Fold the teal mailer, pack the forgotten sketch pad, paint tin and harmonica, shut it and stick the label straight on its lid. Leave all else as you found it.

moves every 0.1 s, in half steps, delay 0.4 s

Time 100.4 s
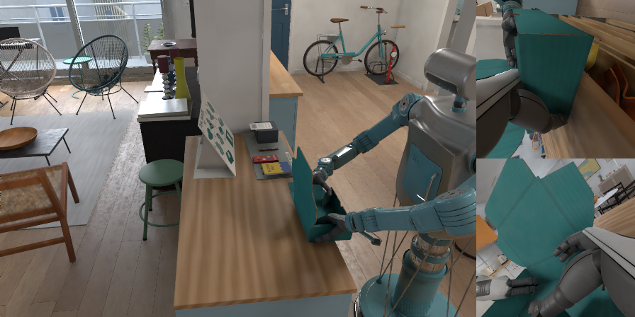C530 R566702524511511401402487487081t517496621i522592625m504592625e640695618 L560715478430571490515500401012t515460624i521433624m504432624e621634410

L500528503499508513500
Rt493503500 L500516506
R497512497m498500501 L500508506
R499512501t493503500 L500500506t501488495
R500512503t493503500 L500500506500506511500
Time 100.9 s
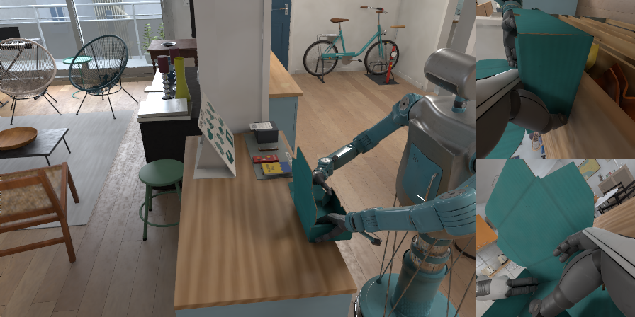C530 R566702524511511401402487487080t517497622i522592625m504592625e640695618 L560715478430571490514500401012t515460624i521433624m504432624e621633410

R500512503t493503500
R500510506t493503500
Rt494503500
R499512504 Lt499488496
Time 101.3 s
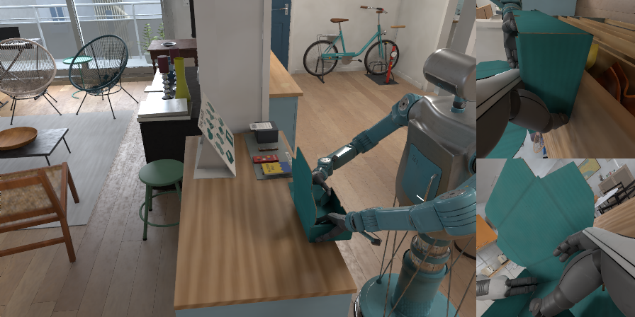C530 R566702524511511401402487487078t517499622i522592625m504592626e640695618 L560714478429570490513499401012t517460624i521433624m504432624e621633409

Rt495502500 L501506507
Rt495502500m498501499 L501512507
L503520506
L501526504
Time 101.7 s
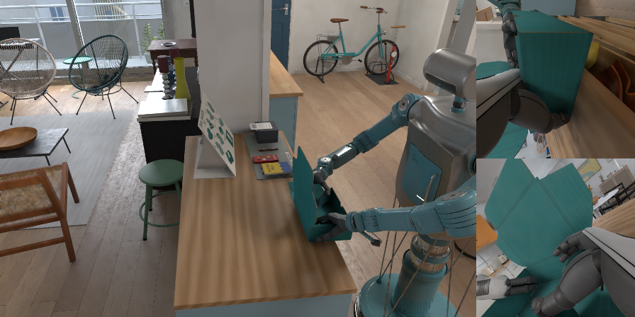C530 R566702525512511401402486487075t515501622i522592625m504591626e641695618 L559714478427568490512499401013t518460624i521433624m504432624e622634409

Rt495501500 L501530504
Rt495501500 L503534503
Rt495502500m499502500 L503538503
L503540503
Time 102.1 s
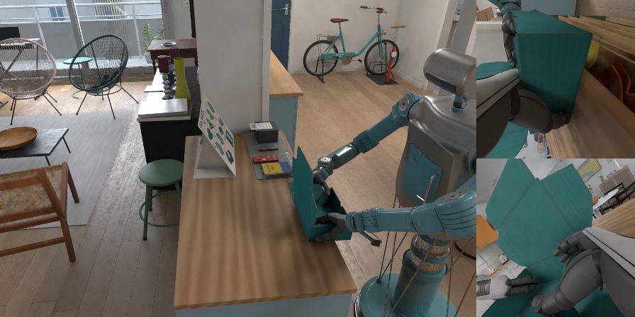C530 R566702525512511401402486487074t515503623i522592625m504591625e641695618 L559714478427568490512499401014t517461624i521433624m504432624e622635409

Rt496501500 L501540501
Lt501486495
Rt495500500
hold
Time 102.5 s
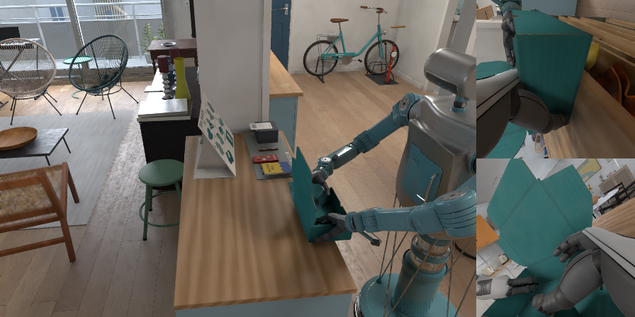C530 R566702525512511401402487487072t516505623i522592625m504592625e641695618 L560715478429570490513500401014t516462624i521433624m504432624e621634410

Rt494499500
Rm500500501
Rt494499500
Rt494499500
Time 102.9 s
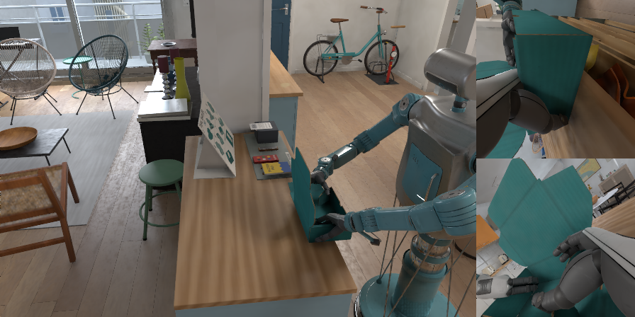C530 R566702525512511401402487487073t517504624i522592625m504593625e641695618 L560715478430571490513499401014t515461624i521433624m504432624e621634410

hold
Rt494499500
Rm500500499
hold
Rt494500499
hold
Rt494499499m499500500
hold
